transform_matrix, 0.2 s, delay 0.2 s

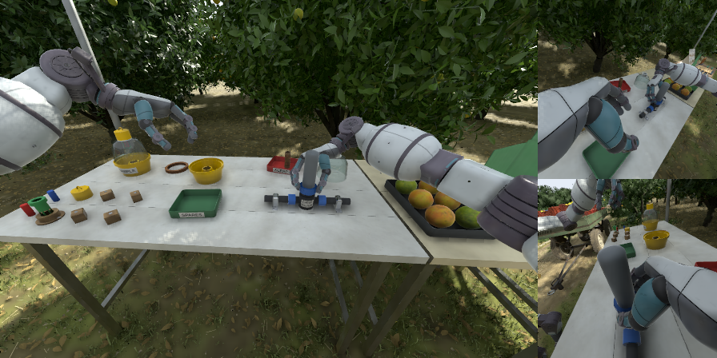R 803 -151 80, -62 23 -75, 36 93 0, 48, tips 21 22 153, 34 90 154, 9 92 154. L 773 233 259, -37 -57 -74, -84 54 1, 60, tips 21 -18 153, 34 -98 154, 9 -98 154. Base. Head -1 30. Camera 271 -3 422, 86 -2 -51, -3 -100 0
right matrix: -0.698 0.359 -0.619 0.803 0.272 0.933 0.235 -0.151 0.662 -0.005 -0.749 0.080; gripper: 0.048; thumb: 0.021 0.022 0.153; index: 0.034 0.090 0.154; middle: 0.009 0.092 0.154
left matrix: -0.393 -0.843 -0.366 0.773 -0.624 0.537 -0.567 0.233 0.675 0.005 -0.737 0.259; gripper: 0.060; thumb: 0.021 -0.018 0.153; index: 0.034 -0.098 0.154; middle: 0.009 -0.098 0.154
base: 0.000 0.000 0.000
head: -0.025 0.530

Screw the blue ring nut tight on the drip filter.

right matrix: -0.383 0.858 -0.342 0.800 0.640 0.514 0.572 -0.154 0.666 0.001 -0.746 0.080; gripper: 0.033; thumb: 0.025 0.060 0.143; index: 0.031 0.071 0.150; middle: 0.009 0.072 0.148
left matrix: -0.393 -0.843 -0.367 0.773 -0.624 0.538 -0.567 0.234 0.675 0.006 -0.737 0.259; thumb: 0.022 -0.017 0.153
head: -0.022 0.529
